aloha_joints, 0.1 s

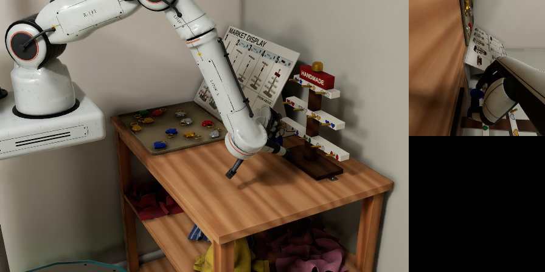R joints 40 60 96 -65 -85 -8, 678 -183 57, 83 8 -55, 7 97 24, 12, tips 24 42 155, 25 87 157, 9 63 92, -14 60 82, -31 58 75. Torso joints 567. Camera -146 -1335 726, 41 81 -42, 89 -45 -1
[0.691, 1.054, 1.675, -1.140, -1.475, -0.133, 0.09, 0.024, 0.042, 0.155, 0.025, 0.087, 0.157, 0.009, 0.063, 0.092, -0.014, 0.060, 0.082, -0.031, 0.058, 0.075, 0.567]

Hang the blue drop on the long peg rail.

[0.692, 1.060, 1.667, -1.137, -1.483, -0.119, 0.00, 0.025, 0.045, 0.154, 0.025, 0.083, 0.155, 0.009, 0.063, 0.092, -0.014, 0.061, 0.082, -0.031, 0.058, 0.075, 0.567]
